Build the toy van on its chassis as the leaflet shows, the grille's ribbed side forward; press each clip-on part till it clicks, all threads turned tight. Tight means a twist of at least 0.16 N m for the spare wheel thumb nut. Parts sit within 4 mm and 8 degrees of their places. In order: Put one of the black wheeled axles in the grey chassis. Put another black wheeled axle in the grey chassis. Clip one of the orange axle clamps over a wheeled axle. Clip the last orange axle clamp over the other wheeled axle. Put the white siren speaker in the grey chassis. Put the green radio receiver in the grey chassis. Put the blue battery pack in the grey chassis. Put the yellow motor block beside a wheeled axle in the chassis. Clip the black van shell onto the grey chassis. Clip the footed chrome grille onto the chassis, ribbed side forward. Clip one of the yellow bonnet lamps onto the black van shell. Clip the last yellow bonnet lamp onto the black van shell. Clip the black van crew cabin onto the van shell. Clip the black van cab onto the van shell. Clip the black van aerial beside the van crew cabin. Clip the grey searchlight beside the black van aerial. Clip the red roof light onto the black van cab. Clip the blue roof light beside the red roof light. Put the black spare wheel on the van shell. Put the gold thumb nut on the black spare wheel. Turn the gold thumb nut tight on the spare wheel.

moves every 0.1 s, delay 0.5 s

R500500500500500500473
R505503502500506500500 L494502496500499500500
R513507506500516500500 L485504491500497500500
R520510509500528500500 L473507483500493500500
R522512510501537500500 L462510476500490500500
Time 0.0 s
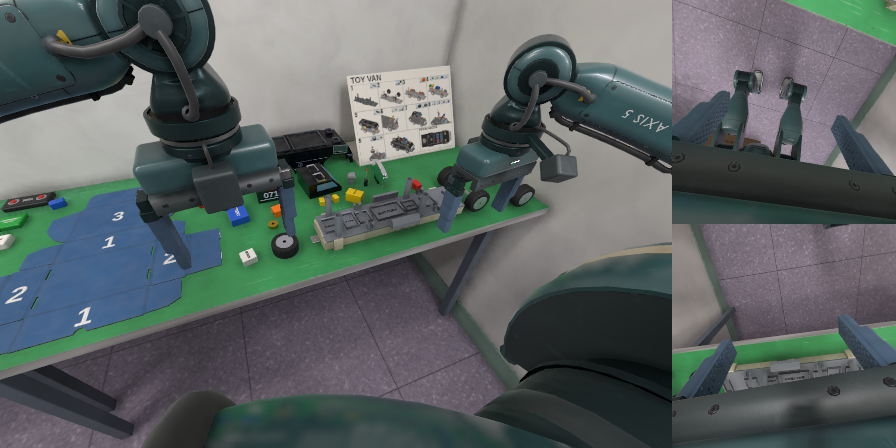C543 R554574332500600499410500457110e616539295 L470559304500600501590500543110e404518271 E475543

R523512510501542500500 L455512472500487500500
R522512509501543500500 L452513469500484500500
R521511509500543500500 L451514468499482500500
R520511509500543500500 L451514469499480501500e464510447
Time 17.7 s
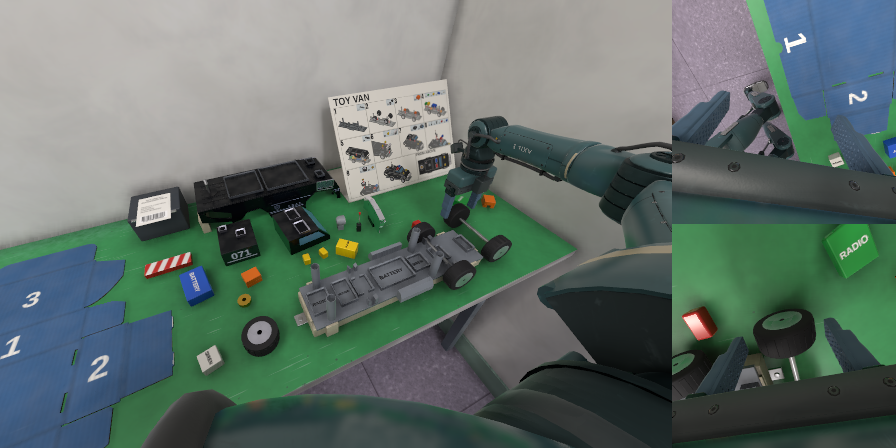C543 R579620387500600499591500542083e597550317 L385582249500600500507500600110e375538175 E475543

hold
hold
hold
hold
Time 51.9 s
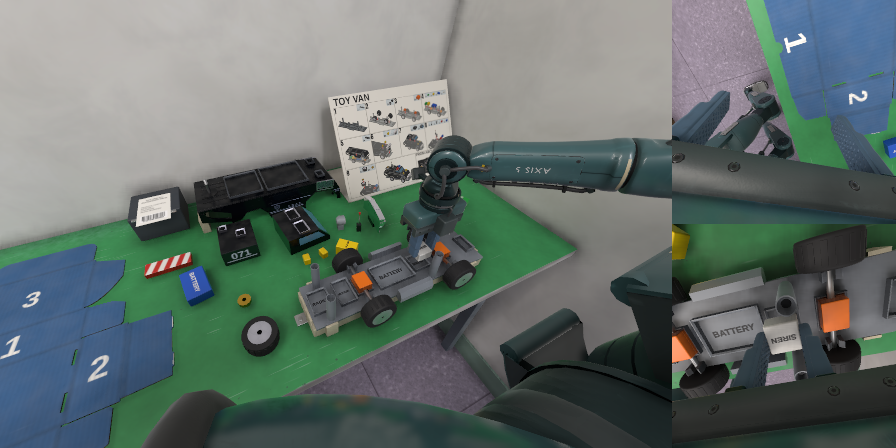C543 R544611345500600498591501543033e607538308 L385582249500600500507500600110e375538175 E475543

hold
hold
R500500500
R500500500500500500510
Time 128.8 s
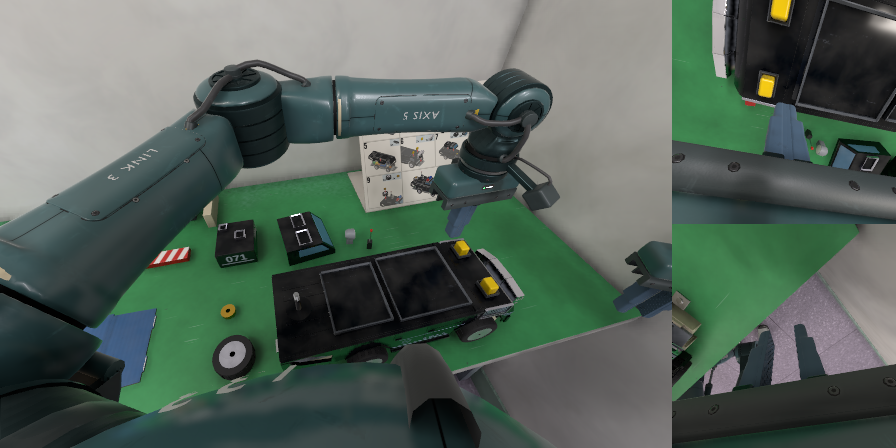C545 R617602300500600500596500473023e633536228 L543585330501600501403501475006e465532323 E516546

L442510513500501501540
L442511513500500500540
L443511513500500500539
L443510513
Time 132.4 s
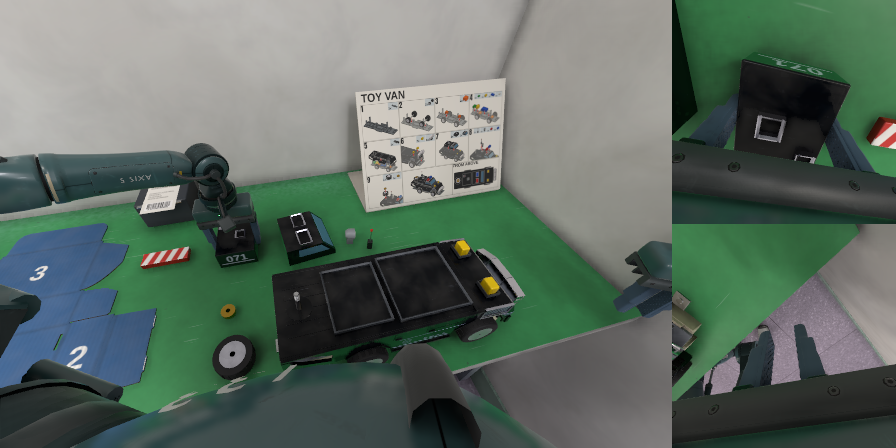C545 R617602300500600500596500473023e633536228 L440622353500600501403501477083e389545302 E516546

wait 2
L500489500
L501476499
L504461497
L509452493
L519452485e499484501
L530458478
L538467472
L542473469500500500500
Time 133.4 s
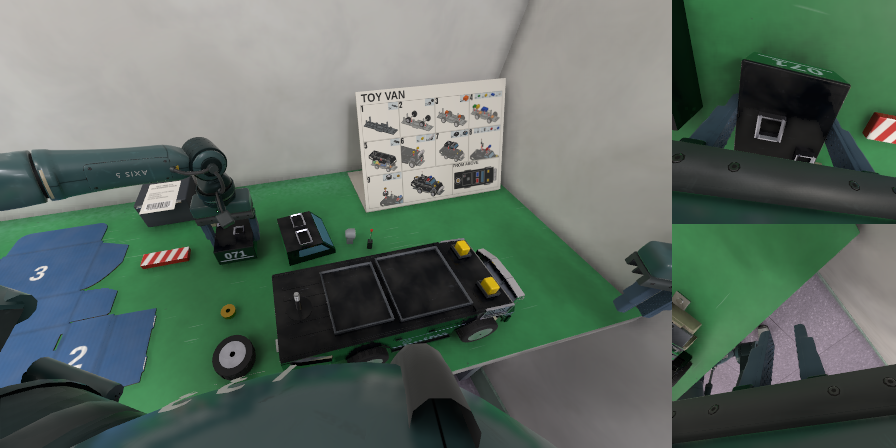C545 R617602300500600500596500473023e633536228 L441615352501600501403501477083e388542301 E516546

L543476468
L543476468
L544476467
L544476467500499500500e532486522
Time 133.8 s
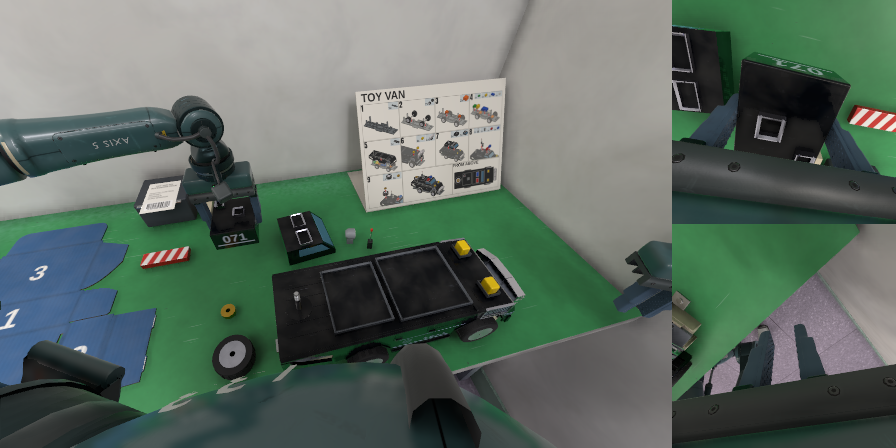C545 R617602300500600500596500473023e633536228 L450596345501600501403501477083e389537302 E516546

L544476468e534481521
L544477468e538481520
L543477468
L542478468
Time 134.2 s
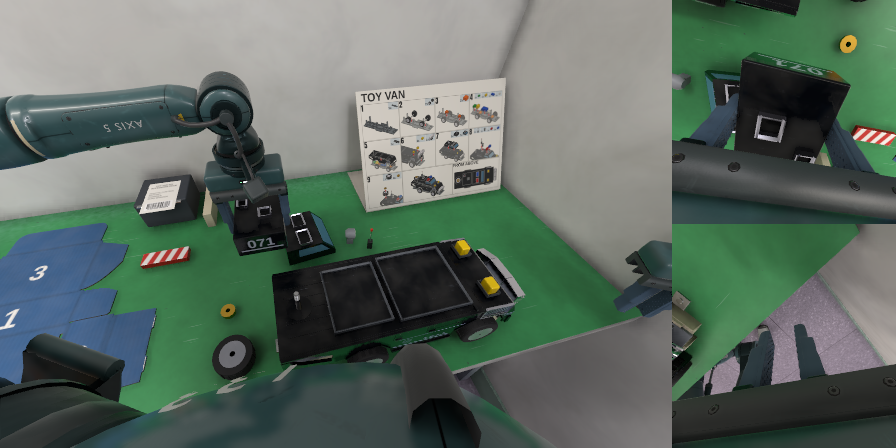C545 R617601300500600500596500473023e633536228 L469586332501600501403501477083e398533310 E516546

L539487471
L535498475500499499500
L525513482
L515525489
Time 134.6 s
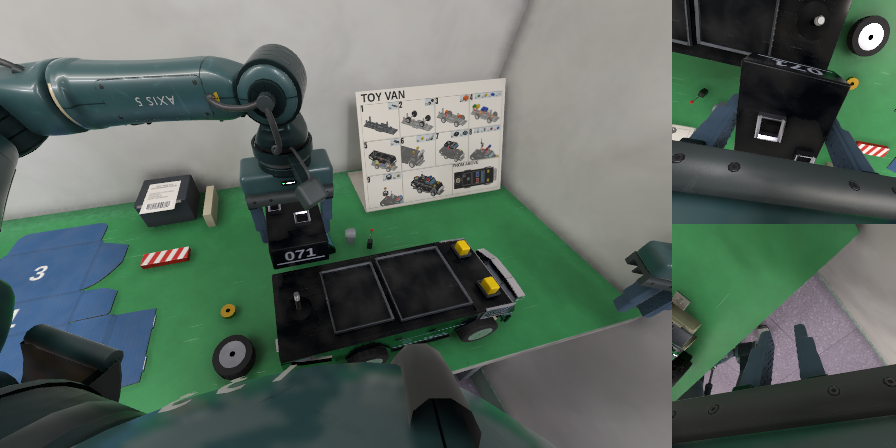C545 R617602300500600500596500473023e633536228 L488576318500600502403501476083e415525319 E516546

L506531495
L502531499
L501526500
L500518500
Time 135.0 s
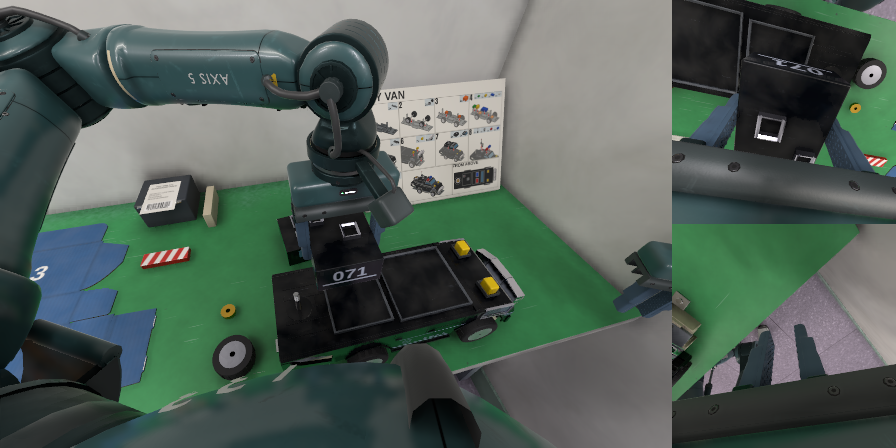C545 R617602300500600500596500473023e633536228 L504572306501600502403501475083e432522323 E516546

L500509500
hold
hold
hold
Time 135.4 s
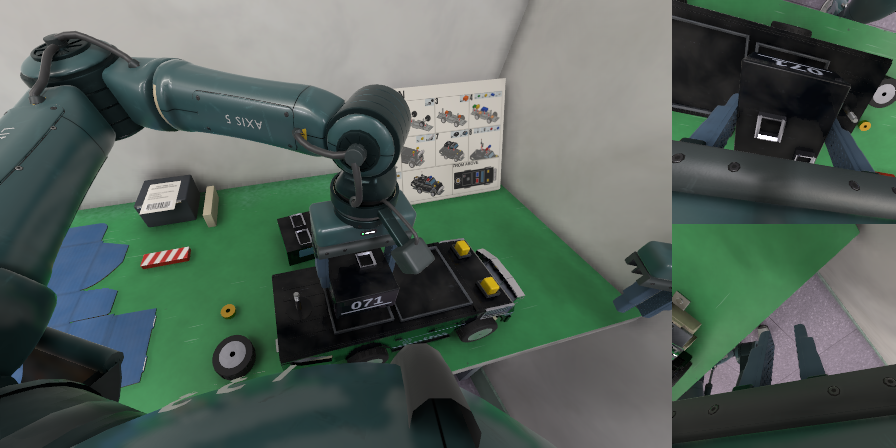C545 R617602300500600500596500473023e633536228 L506585304501600501403501475083e434529325 E516546

L499502499499500500500
L499505499498500501500
L499508500
L500508500
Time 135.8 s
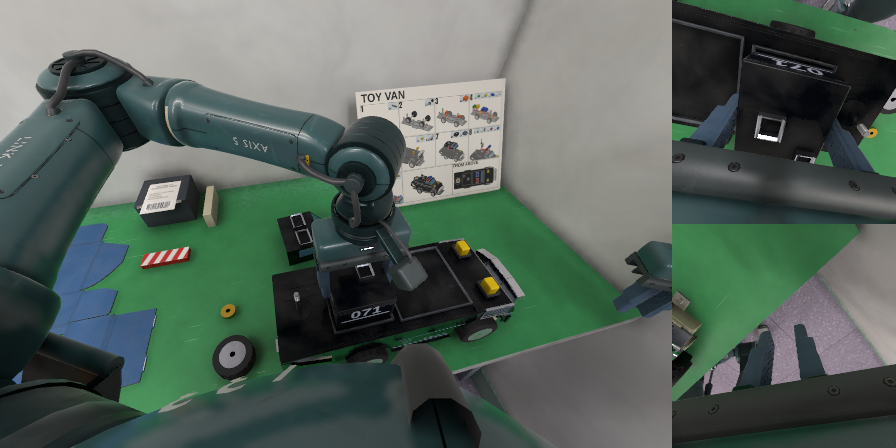C545 R617602300500600500596500473023e633536228 L506588304501600502403501475083e434530325 E516546

L500505500
hold
hold
hold
L500504500
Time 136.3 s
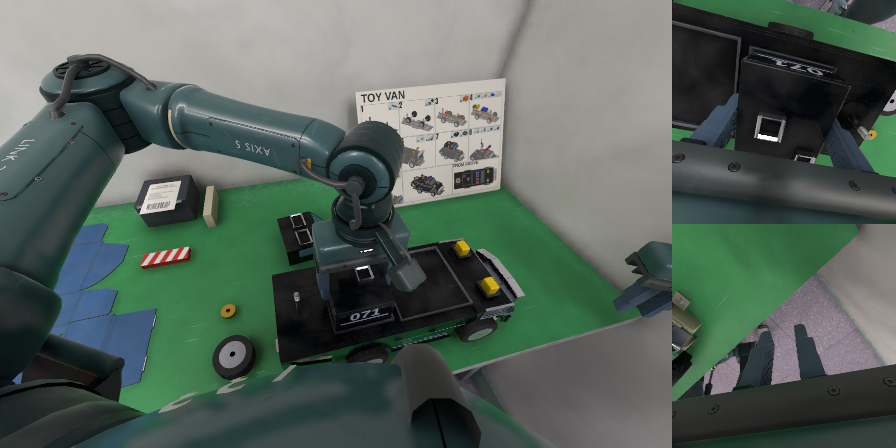C545 R617602300500600500596500473023e633536228 L506591304500600500403500475083e434532325 E516546

L500508500
L500511500
L500513500
L500513500
hold
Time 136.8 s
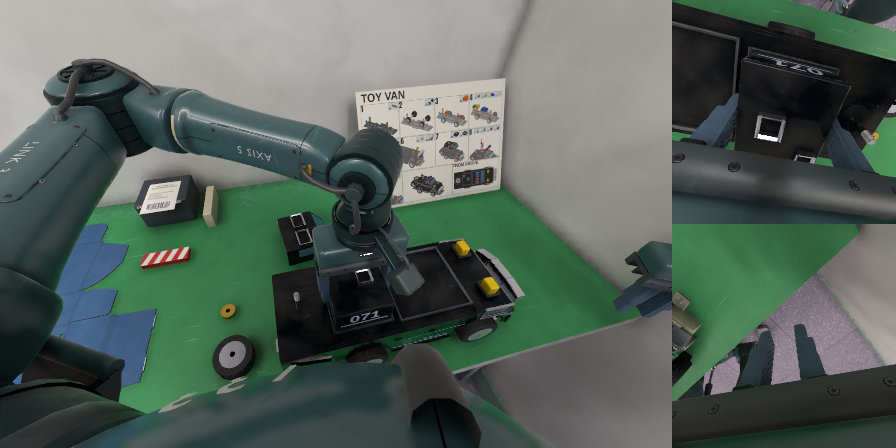C545 R617602300500600500596500473023e633536228 L506592304500600500403500475083e434532325 E516546

hold
L499508500
L499503500
L500502500
L500502500500501501510
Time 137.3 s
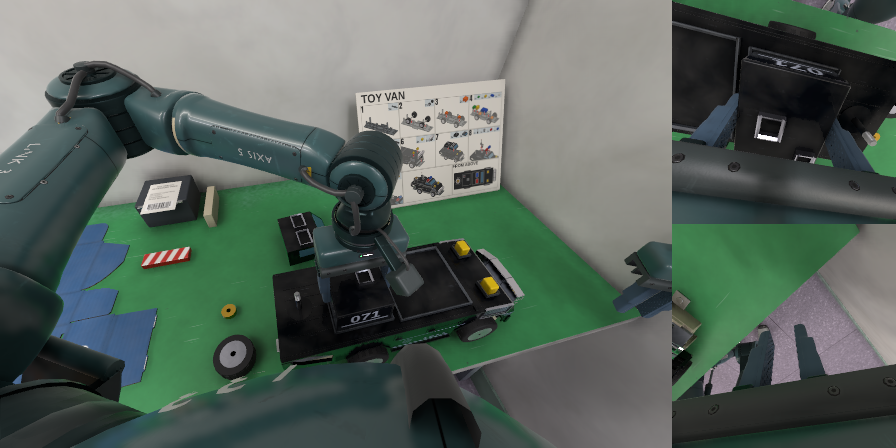C545 R617602300500600500596500473023e633536228 L507592305501600500403501475083e434533326 E516546

L500502500500501500509
hold
hold
L500498499
L500489500
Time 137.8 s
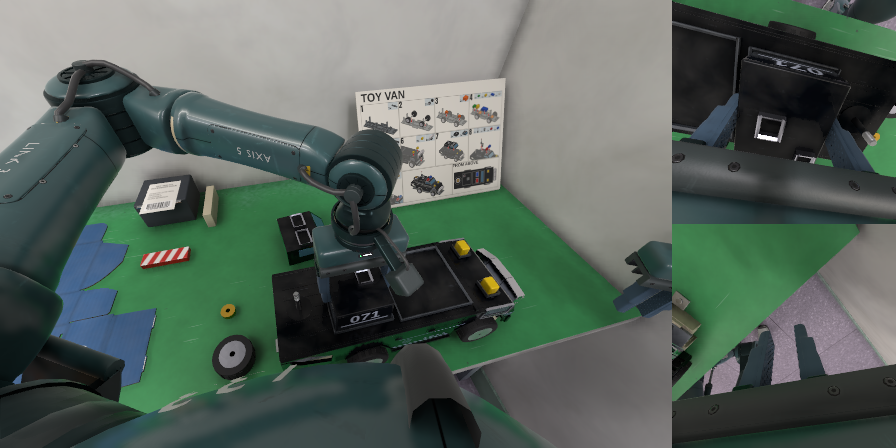C545 R617602300500600500596500473023e633536228 L506592304501600501403501475086e434533325 E516546

L500478500
L499465501
L498456504500501501500e497473496
L491458517500508501500e488477494
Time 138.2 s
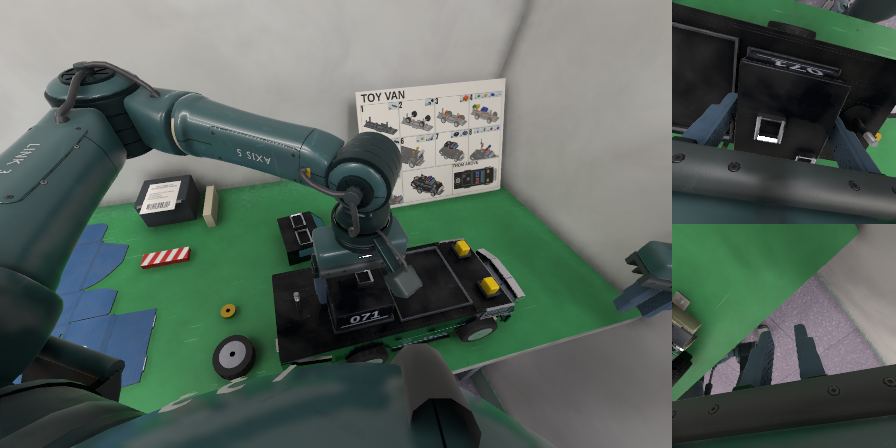C545 R617602300500600500596500473023e633536228 L506592304501600500403501476092e434533325 E516546

L484469530500517500513e478491494
L478491540500528500500
L476510545500536500500
L476519546500541500500
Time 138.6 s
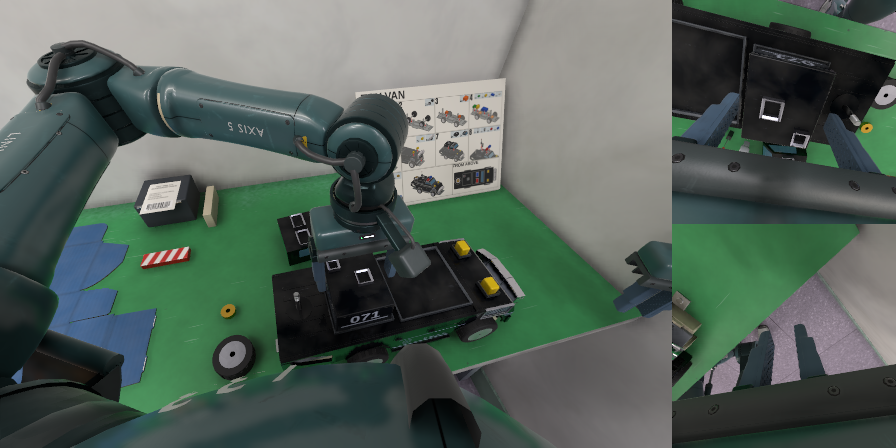C545 R617602300500600500596500473023e633536228 L506578305500600500403500476092e433525324 E516546

L477520546501543500500
L477520545501544500500
L477521545501543500500
L477523545501541500500
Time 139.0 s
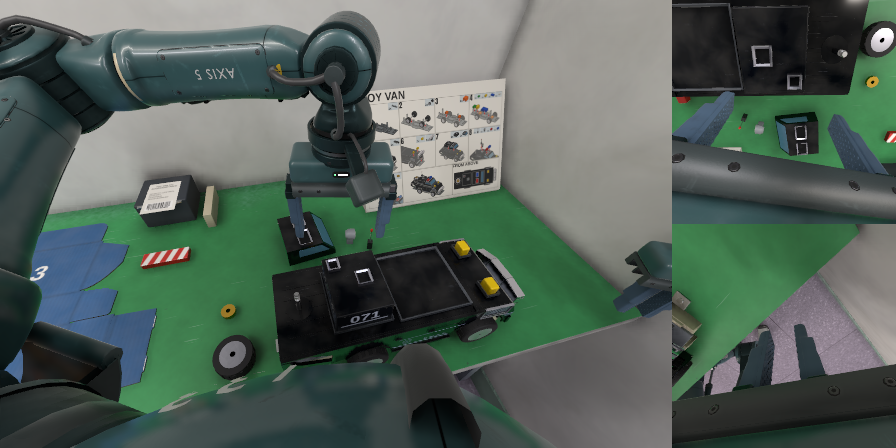C545 R617602300500600500596500473023e633536228 L498573320500600500401500513105e423526322 E516546

L477525544501538500500e490509496
L481532537501529500500
L486538528501519500500
L492539517501510500500
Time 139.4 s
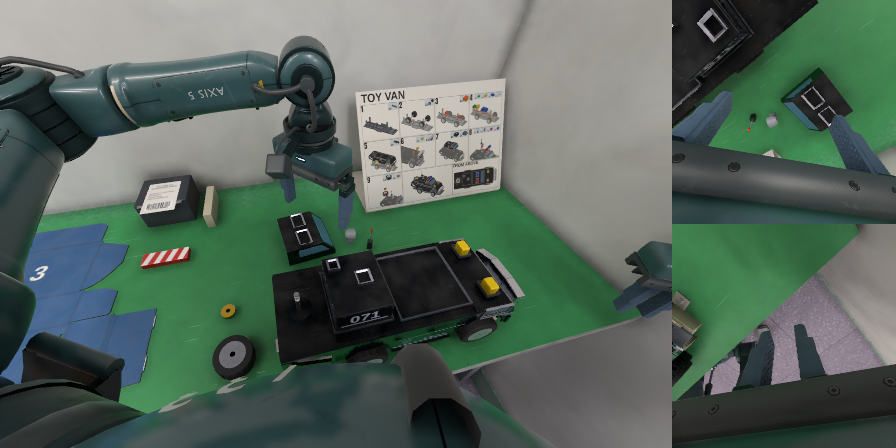C545 R617602300500600500596500473023e633536228 L487581339500600501428500569105e415533320 E516546

L496535508
L499526502
L500517500
L501509500
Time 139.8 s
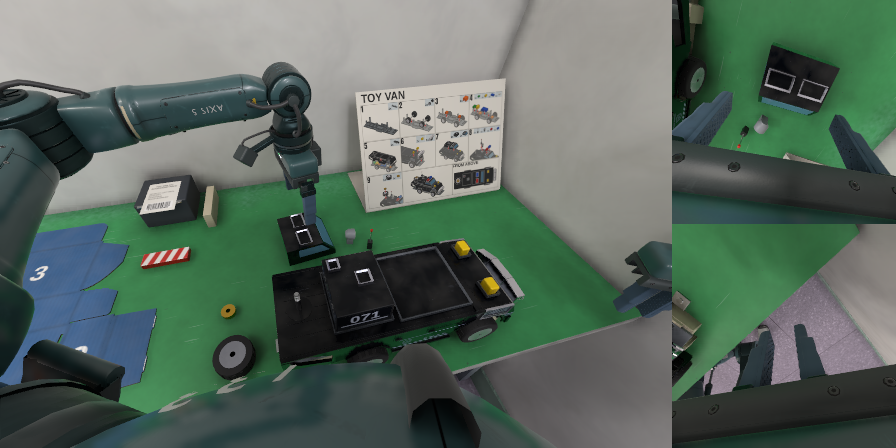C545 R617602300500600500596500473023e633536228 L479594355500600501463499593105e413539319 E516546

hold
hold
hold
L500508500
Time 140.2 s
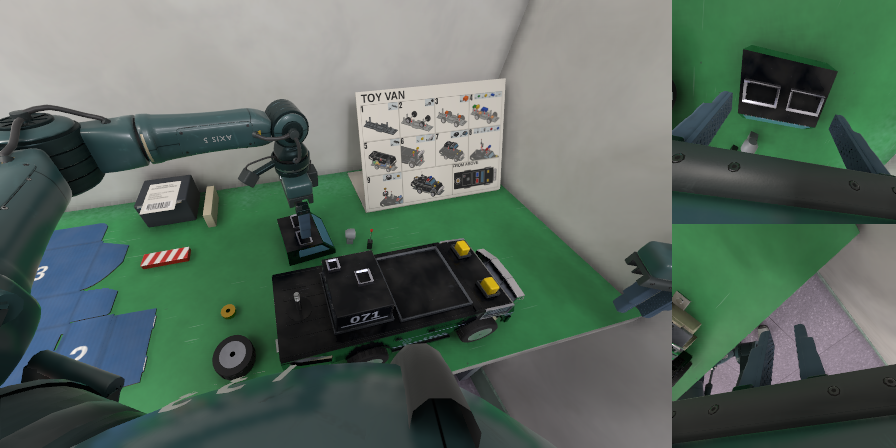C545 R617602300500600500596500473023e633536228 L478606357500600502466498594105e413544319 E516546

L499516500
L499519499499500500500
L500516500
L501509500
L500503500
